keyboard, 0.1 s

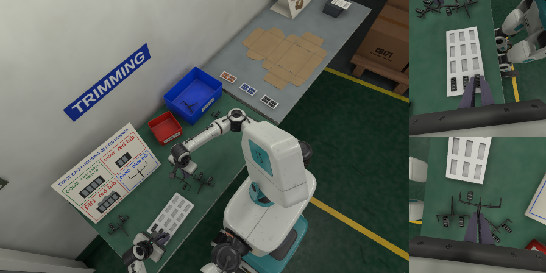R -145 1283 476, 0 100 0, -83 0 55, 6. L -236 1315 187, 28 88 38, 81 0 -58, 13. Base. Camera 2141, -4 88 47, 100 4 0

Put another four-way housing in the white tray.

R> x6 L> z10
